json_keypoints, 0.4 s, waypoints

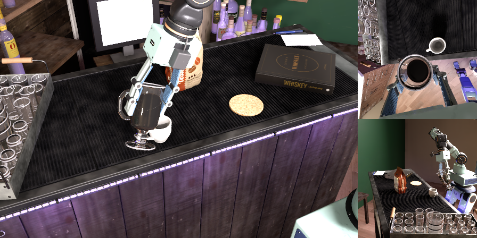R 431 336 173, 6 40 -91, 3 -92 -40, 65. Camera -202 554 687, 70 -33 -64, -43 -90 -1
{"arm": {"points": [423.6, 288.1, 283.0, 429.3, 375.4, 190.5, 432.1, 297.5, 156.3]}}

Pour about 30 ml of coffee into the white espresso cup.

{"arm": {"points": [434.0, 277.9, 252.2, 433.8, 366.7, 163.1, 434.0, 299.7, 128.3]}}
